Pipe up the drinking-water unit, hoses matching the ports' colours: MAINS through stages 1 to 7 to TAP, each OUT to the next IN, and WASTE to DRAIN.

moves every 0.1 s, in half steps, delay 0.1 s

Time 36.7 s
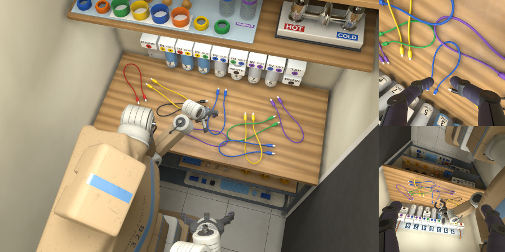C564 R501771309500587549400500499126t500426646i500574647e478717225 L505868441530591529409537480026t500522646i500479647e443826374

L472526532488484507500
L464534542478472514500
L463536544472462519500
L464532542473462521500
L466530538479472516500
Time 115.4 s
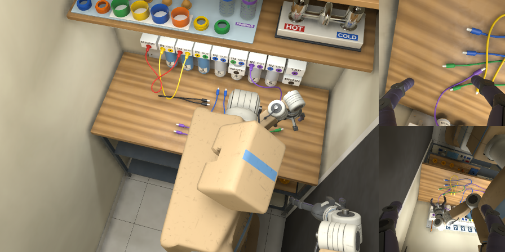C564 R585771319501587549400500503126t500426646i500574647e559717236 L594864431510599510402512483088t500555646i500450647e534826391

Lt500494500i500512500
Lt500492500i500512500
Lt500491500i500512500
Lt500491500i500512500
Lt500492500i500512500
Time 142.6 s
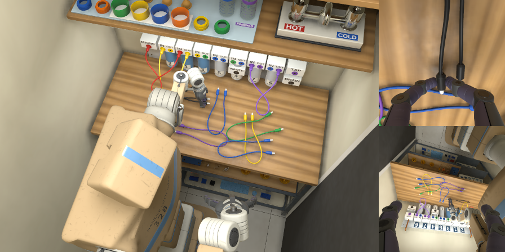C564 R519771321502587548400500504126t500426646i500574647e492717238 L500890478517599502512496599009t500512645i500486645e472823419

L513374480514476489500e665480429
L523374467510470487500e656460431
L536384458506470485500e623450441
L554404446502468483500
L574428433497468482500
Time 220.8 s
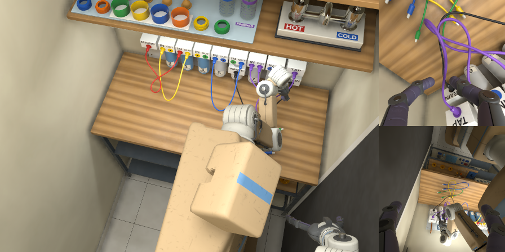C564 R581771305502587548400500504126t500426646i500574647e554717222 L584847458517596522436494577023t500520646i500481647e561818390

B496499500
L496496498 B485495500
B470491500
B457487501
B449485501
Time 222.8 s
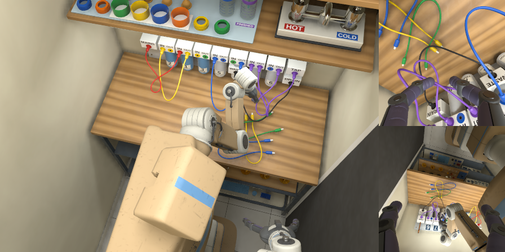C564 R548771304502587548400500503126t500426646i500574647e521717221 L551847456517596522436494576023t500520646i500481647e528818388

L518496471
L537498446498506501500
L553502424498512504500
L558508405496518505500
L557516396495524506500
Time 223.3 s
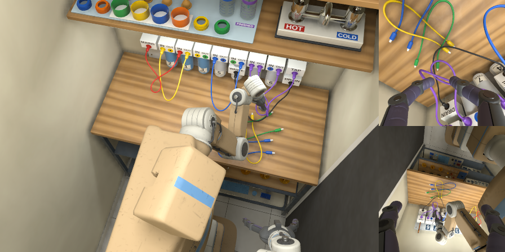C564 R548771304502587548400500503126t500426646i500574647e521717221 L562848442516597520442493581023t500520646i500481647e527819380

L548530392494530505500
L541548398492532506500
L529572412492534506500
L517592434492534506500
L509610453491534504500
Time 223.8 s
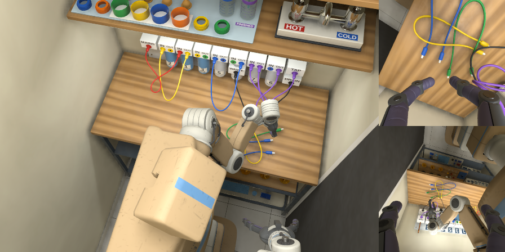C564 R548771303502587549400500503126t500426646i500574647e521717221 L572864417513599510467495594023t500520646i500481647e519823373

L505618474492532503500
L502620496492530503500
L501610517491526502500
L503582540494518499500
L508548557497510500500
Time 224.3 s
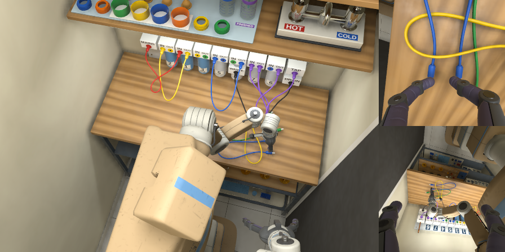C564 R548771304502587548400500503126t500426646i500574647e521717221 L574894419511599501491500600023t500520646i500480647e509823398

L509520551499504498500
L505504536
hold
L499496506
hold
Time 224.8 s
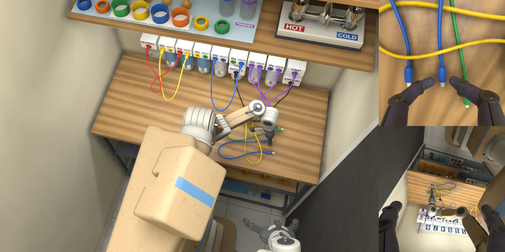C564 R548771304502587549400500503126t500426646i500574647e521717221 L576896425511599500493500600023t500520646i500480647e511820405

hold
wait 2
L499504498
L499512498
L498516497
L498518497502502499500
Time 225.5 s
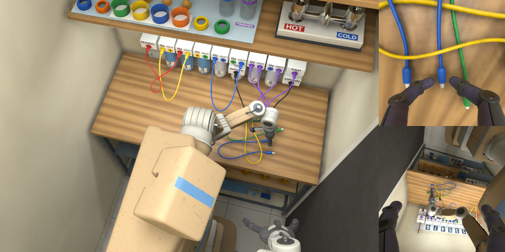C564 R548771304502587548400500503126t500426646i500574647e521717221 L576899425511599500492500600023t500520646i500480647e512820406

L497514500
L497508500
hold
hold
hold
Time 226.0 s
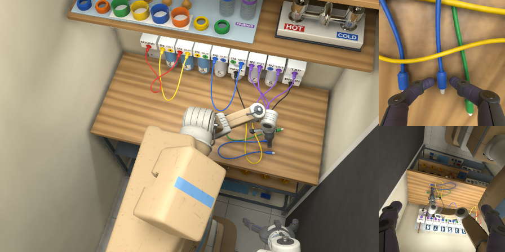C564 R548771304502587549400500503126t500426646i500574647e521717221 L576901425512599501493500600023t500520646i500481646e512819406

Lt500495500i500504500
hold
Lt500495500i500504500
Lt500495500i500504500
Lt500495500i500504500
Lt500498500i500501500
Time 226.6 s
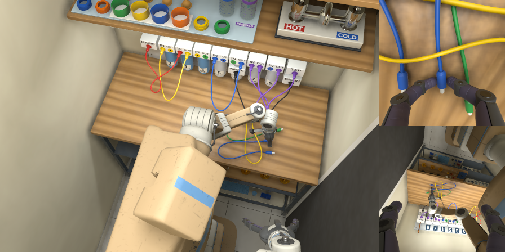C564 R548771304502587548400500503126t500426646i500574647e521717221 L576901425512599501493499600014t500515646i500484647e512819406

Lt500492496i500513494
Lt500482491i500526487
L496496498t500476486i500535479
L495482496t500477487i500534480
L490460497t500477488
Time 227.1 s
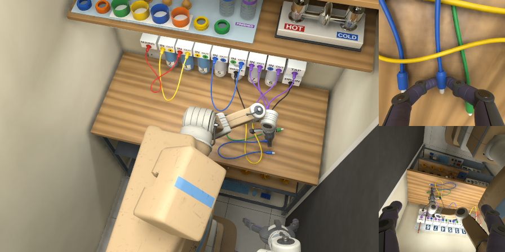C564 R548771304502587548400500503126t500426646i500574647e521717221 L576901425512599501493500600009t500512645i500487645e511820406

L476430498503496508500
L457406503505492516500
L437400510508490524500e542514407
L417408513511490527500e542510390
L394416516502496516500e529506390
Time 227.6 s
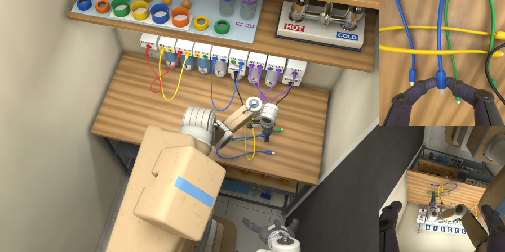C564 R548771304502587548400500503126t500426646i500574647e521717221 L564879427498600507487493599009t500512645i500487645e516823388

L380430521496504498500e525496405
L369448527492508486500e539484430
L365462531493506485500e550478464
L366472532498492494500e535486496
L370476531504476505500e504500515
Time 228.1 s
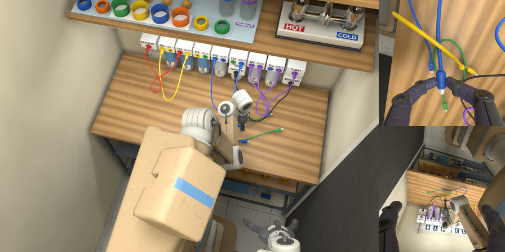C564 R548771304502587548400500503126t500426646i500574647e521717221 L531867435507600502488499599009t500512645i500486645e526820373

L374478533508462514500e473512521
L373482535512454519500e455520524
L372484537511452521500e436524529
L375486538505456524500e419526532
L374488539499458526500e392524540
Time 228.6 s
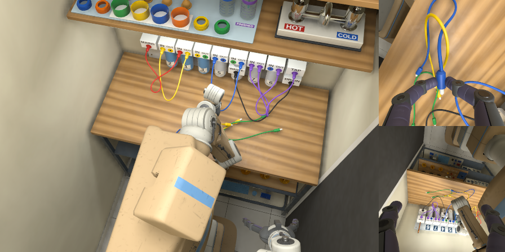C564 R548771304502587549400500503126t500426646i500574647e521717221 L502864443492599509456489589009t500512645i500486645e514824380

L376492539495460526500e354518536
L375494538499466518500e370506531
L370494537505470506500
L371490539515476486500
L378492535518482471500
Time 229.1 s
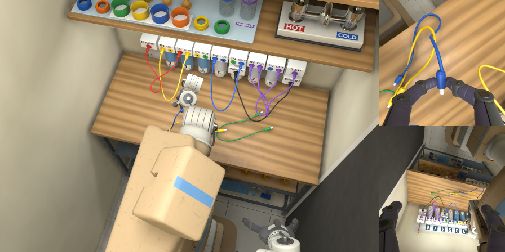C564 R548771304502587549400500503126t500426646i500574647e521717221 L469862453478597504432482571009t500512645i500486645e491826390

L393496529516488475500e499488554
L415498524512494486500e478488544
L439498516506498495500
L462498509
L481496502
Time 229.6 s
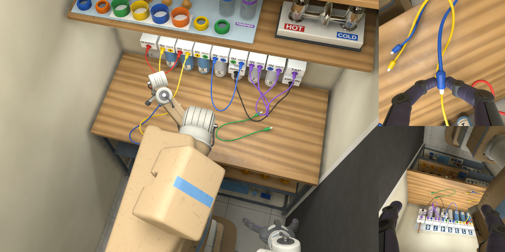C564 R548771304502587549400500503126t500426646i500574647e521717221 L447862460494599512424487564009t500512645i500486645e488823401

L494496499
hold
hold
hold
hold
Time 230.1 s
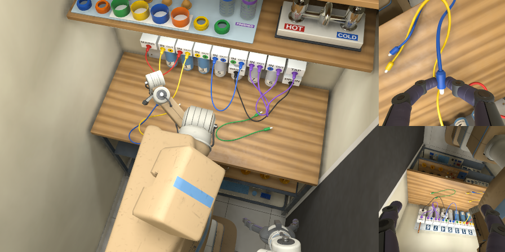C564 R548771304502587548400500503126t500426646i500574647e521717221 L446862461493599513424486564009t500512645i500486645e487823401

L498500497
hold
hold
L497498500
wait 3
L513494497
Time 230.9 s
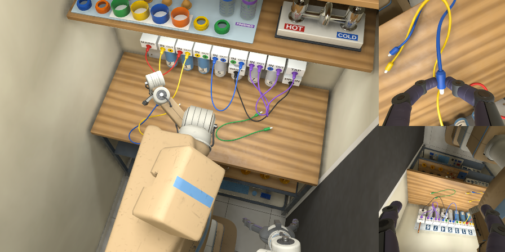C564 R548771304502587548400500503126t500426646i500574647e521717221 L446862461493599513424486564009t500512645i500486645e487823401

L533490497
L565484496503498500500
L595478495506494501500
L615474492512490499500
L625474489515488496500
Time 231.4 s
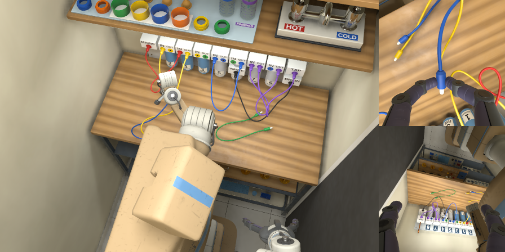C564 R548771304502587548400500503126t500426646i500574647e521717221 L466858460491598517422483560009t500512645i500486645e496825394

L628474490515486493500t500479489i500535479
L630476489514486489500
L629478487511486484500
L627480488507484482500
L631482493501484482500
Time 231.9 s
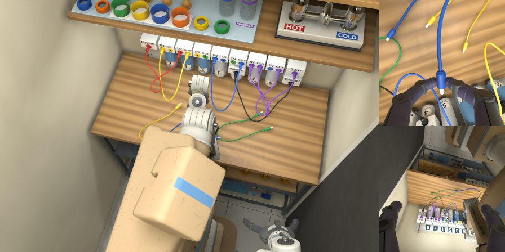C564 R548771304502587548400500503126t500426646i500574647e521717221 L500853458496596527413484547009t500512645i500487645e503826383

L628482503495484481500
L606480532491482484500
L572482571487482490500
L522490604485484494500
L481498623485486497500
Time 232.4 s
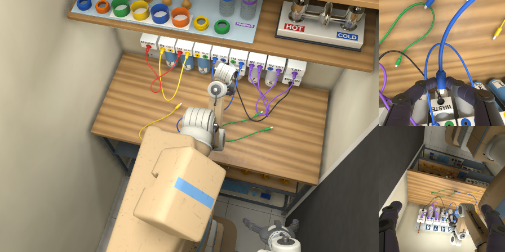C564 R548771304502587549400500503126t500426646i500574647e521717221 L522850474502599517406496533009t500512645i500487645e508822401

L472504628485488497500
L482506622486490498500
L496508604492492499500
L503508583497496500500
L505506559500498500500
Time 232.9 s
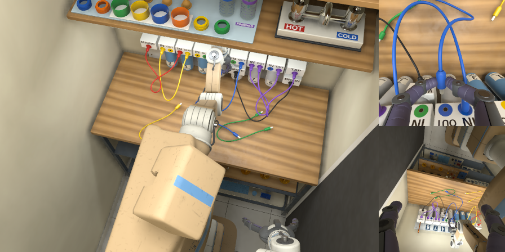C564 R548771304502587549400500503126t500426646i500574647e521718220 L521852499502600507404500527009t500512645i500487645e506805430

L504502535
L499500516
hold
hold
hold
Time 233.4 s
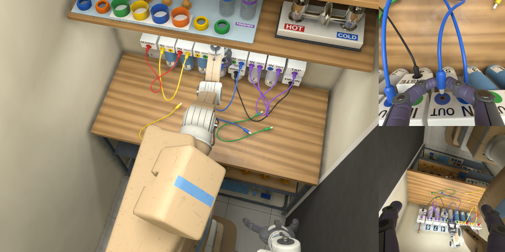C564 R548771304502587549400500503126t500426646i500574647e521718220 L522853504502600508404500526009t500512645i500487645e506801434

hold
hold
L498494497
hold
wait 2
L499496506498500501500t500469481i500546465
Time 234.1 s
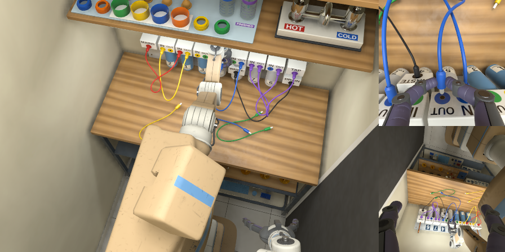C564 R548771304502587548400500503126t500426646i500574647e521717220 L522853504502600508404500526009t500512645i500487645e506801434

L500496513494502502500t500465477i500549458
L500496513t500465476i500550457
L500496510
L500494510
L501494512
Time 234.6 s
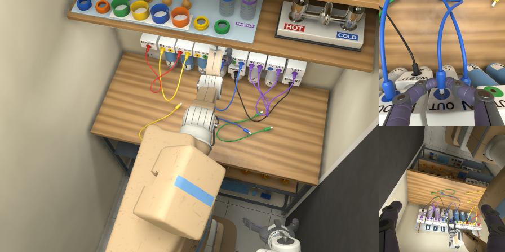C564 R548771304502587548400500503126t500426646i500574647e521717220 L522853508501600505404500527008t500512644i500487645e506795439

L503494513
L503496518
L504496522
L504496522
L504494525t500464475i500549459
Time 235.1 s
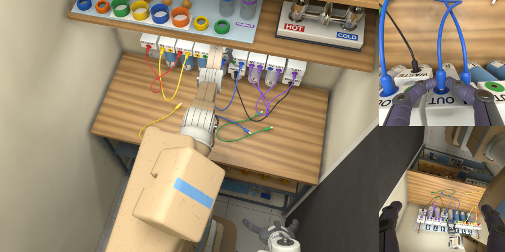C564 R548771303502587549400500503126t500426646i500574647e521717221 L523853510501600503404500527008t500511644i500487645e507788443

L504496525
L502496519
hold
L502496509
L498496501
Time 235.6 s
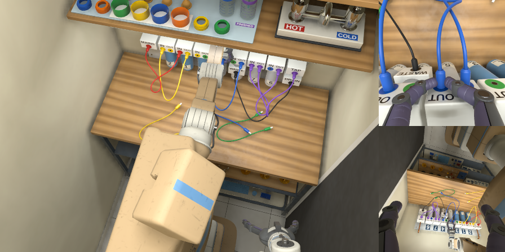C564 R548771303502587549400500503126t500426646i500574647e521717221 L523853511501600504404500527008t500511644i500487645e507785444

L498496497
L495496494
hold
L495496494
hold
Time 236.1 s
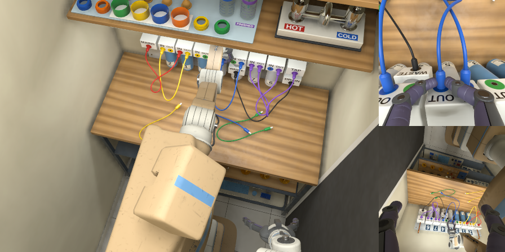C564 R548771304502587548400500503126t500426646i500574647e521717221 L523853510501600505404500527008t500511644i500487645e506791441

hold
L496496495t500472483i500541472
L498494497t500490495i500516493
Lt500501500i500499500
L498492497t500503500i500497500
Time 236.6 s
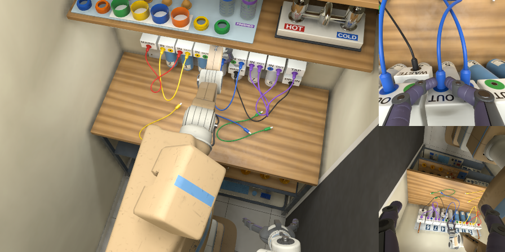C564 R548771304502587548400500503126t500426646i500574647e521718220 L523853510501600505404500527011t500513645i500485646e506791441

L496482491t500503500i500497500
L494472479502502499500
L493464455506512498500t500502500
L490460432510522497500t500503501i500499500
L508468416515534496500t500504501i500498500
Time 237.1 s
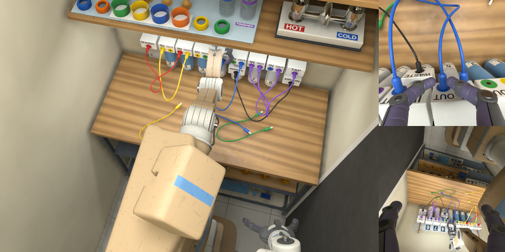C564 R548771304502587548400500503126t500426646i500574647e521717220 L522846502503599510406499535017t500516645i500482646e507803432

L542484410521544494500
L574496418522556493500i500499501e560548414
L593502437522562493500
L599504452520566493500
L600502456518568494500
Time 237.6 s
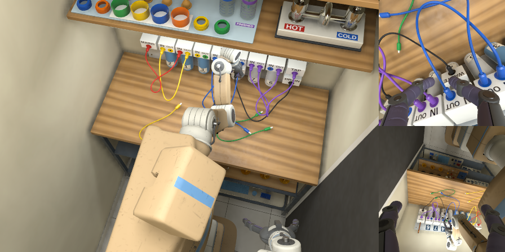C564 R548771304502587548400500503126t500426646i500574647e521717221 L544845484519595525438492578022t500519646i500481647e520814412

L588502447514568495500
L573508431510570497500
L545520418507570500500
L513534412505568504500
L491548409502570506500
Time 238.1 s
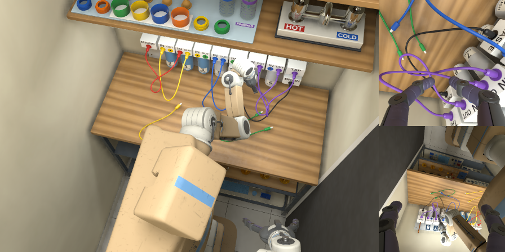C564 R548771304502587548400500503126t500426646i500574647e521717221 L558850467531593518489485598022t500519646i500481647e532814397

L477558411499570508500
L476568420494568509500
L477578427491566512500
L479590436487562513500
L484596449486556511500
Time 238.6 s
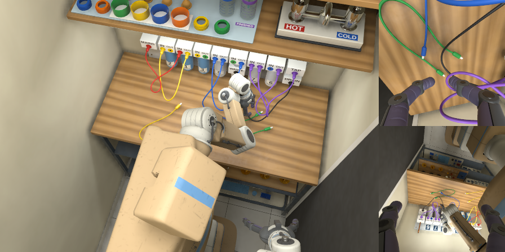C564 R548771304502587548400500503126t500426646i500574647e521717221 L553870446527596494548492587022t500519646i500481647e532816389

L486594463488544507500
L490584477490530503500
L493562488496516501500
L495538494
L496520495
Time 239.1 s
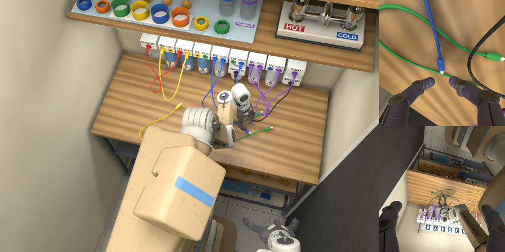C564 R548771304502587548400500503126t500426646i500574647e521717221 L551890440520596481569500573022t500519646i500481647e516822396

hold
hold
hold
hold
hold
L499504498500498500500
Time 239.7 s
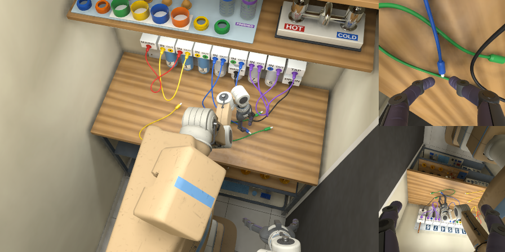C564 R548771304502587548400500503126t500426646i500574647e521717221 L551891440520596482568500573022t500519646i500481647e514822396

L500514497500494500500
L500526497500490500500
L500532497499490498500
L500530497499492498500
L499526498500494500500
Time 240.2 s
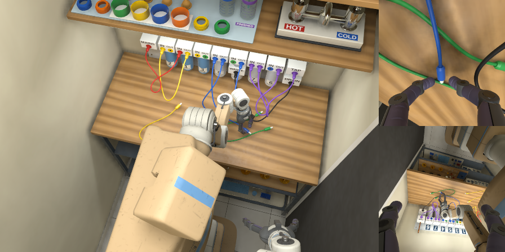C564 R548771304502587548400500503126t500426646i500574647e521717221 L552899439522596482563501578022t500519646i500481647e509823398

L497518500e484498515
L497510500e488498514
L496502498e493498508
hold
Li500499500
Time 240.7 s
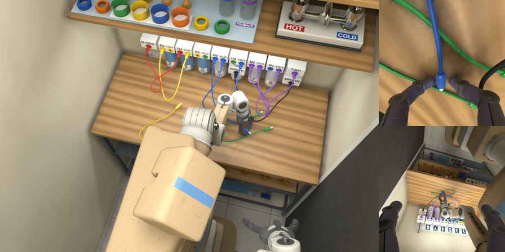C564 R548771303502587549400500503126t500426646i500574647e521717221 L552901439521596482562500578021t500520646i500482646e507822400

Lt500501501
Lt500496500i500504500
hold
Lt500496500
Lt500496500i500505500
Lt500496500
Lt500495500i500502500
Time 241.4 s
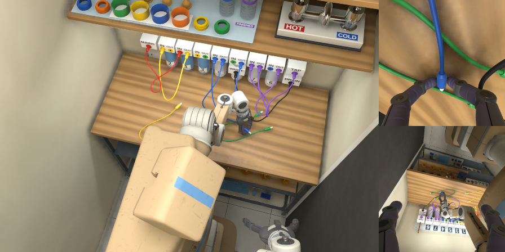C564 R548771304502587548400500503126t500426646i500574647e521717221 L552901440522596483562500578014t500516646i500485647e507823400

Lt500492497i500513495
Lt500483492i500526487
L495500494t500476486i500536478
L491496482t500477487i500534479
L488492464t500476487i500535479
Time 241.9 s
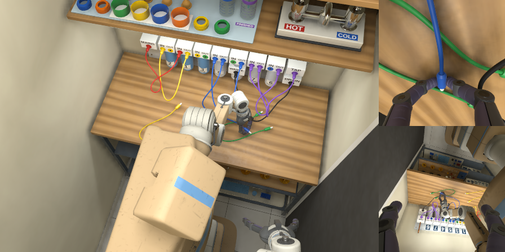C564 R548771304502587548400500503126t500426646i500574647e521717221 L552901439522596483562500578009t500513645i500487646e506823399

L484490434t500479490i500532482
L483488412497498500500t500485493i500524488
L490460422494490502500t500489496i500519492
L495426448491478504500t500486494i500523489e592484419
L503400488488464507500t500483492i500526487e633462443
